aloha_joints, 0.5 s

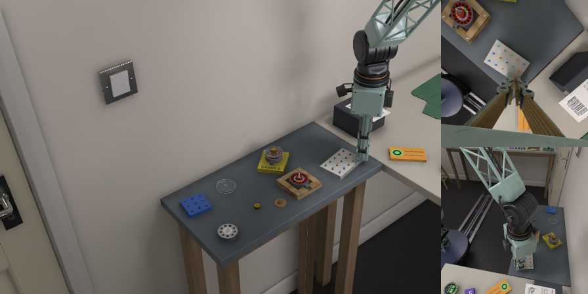R joints 23 56 85 0 38 121, 851 -352 36, 0 0 -100, 58 -81 0, 4. Torso joints 161. Camera 70 636 990, 67 -43 -60, -58 -81 -7
[0.405, 0.979, 1.492, -0.002, 0.668, 2.118, 0.02, 0.161]

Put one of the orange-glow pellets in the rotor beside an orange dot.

[0.392, 0.947, 1.505, -0.002, 0.685, 2.186, 0.00, 0.161]
